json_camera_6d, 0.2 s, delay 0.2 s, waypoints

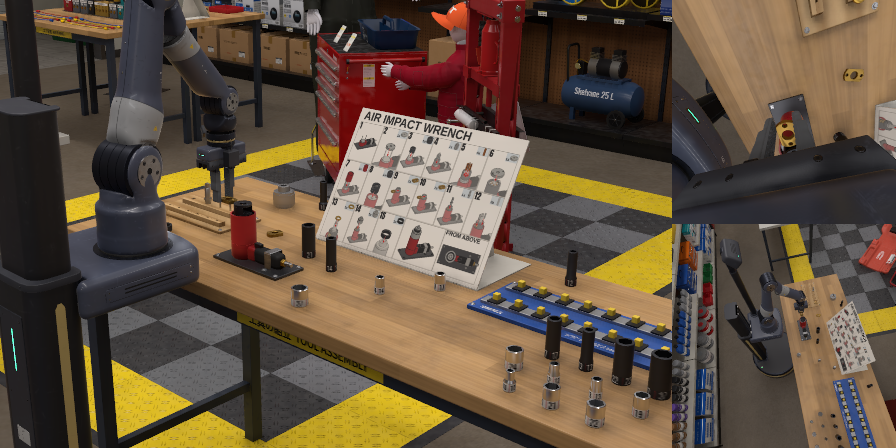R -261 -67 2310, 0 95 32, 69 -24 69, 25. Base. Camera 833, 0 -95 -33
{"arm": {"position": [-0.261, -0.067, 2.310], "rotation": [-0.727, -0.221, 0.650, 0.686, -0.235, 0.688], "gripper": 0.025}, "base": [0.000, 0.000, 0.000]}

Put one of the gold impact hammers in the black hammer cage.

{"arm": {"position": [-0.261, -0.060, 2.313], "rotation": [-0.723, -0.220, 0.655, 0.691, -0.232, 0.684], "gripper": 0.000}, "base": [0.000, 0.000, 0.000]}
